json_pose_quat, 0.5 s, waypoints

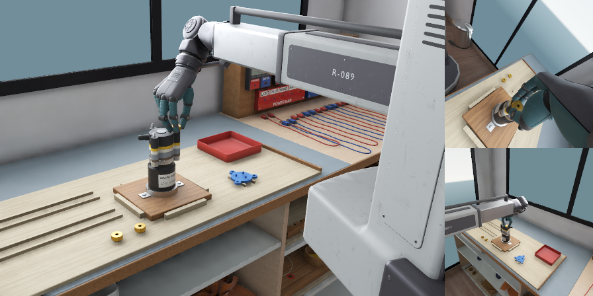R 616 287 200, 1 -1 -100, -59 80 -2, 15, tips 16 33 121, 24 61 122, 7 65 123, -8 29 64, -17 31 57. Base. Camera -399 533 572, 87 -31 -38, -32 -95 3
{"arm": {"position": [0.616, 0.287, 0.200], "rotation": [0.004, -0.313, 0.950, -0.007], "gripper": 0.015, "thumb": [0.016, 0.033, 0.121], "index": [0.024, 0.061, 0.122], "middle": [0.007, 0.065, 0.123], "ring": [-0.008, 0.029, 0.064], "little": [-0.017, 0.031, 0.057]}, "base": [0.000, 0.000, 0.000]}

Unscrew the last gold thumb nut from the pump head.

{"arm": {"position": [0.620, 0.288, 0.200], "rotation": [-0.001, -0.557, 0.830, -0.006], "gripper": 0.000, "thumb": [0.011, 0.043, 0.117], "index": [0.023, 0.058, 0.121], "middle": [0.006, 0.058, 0.120], "ring": [-0.008, 0.029, 0.063]}}
